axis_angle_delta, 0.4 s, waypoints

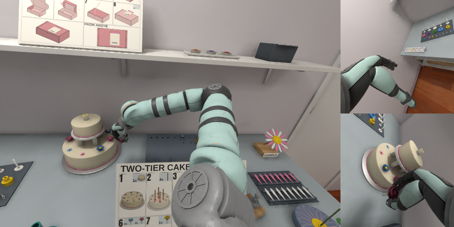R 459 -480 180, -2 -21 -98, 100 -4 -1, 30, tips 13 17 104, 20 59 105, 5 60 105. L 408 364 507, 0 0 -100, -100 0 0, 81, tips 13 10 103, 18 -89 104, 3 -90 105. Base. Head -66 27. Camera 77 -84 615, 32 -81 -48, -91 -41 8

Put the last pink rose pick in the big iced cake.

right position: 14.0 8.1 0.0; rotation: 0.00 -0.02 1.00 25.8; gripper: 2.7; thumb: 0.0 0.2 0.0; index: 0.0 -0.1 0.0; middle: 0.0 0.0 0.1
left position: 0.0 0.0 0.0
base: 0.0 0.0 0.0
head: 0.1 0.0
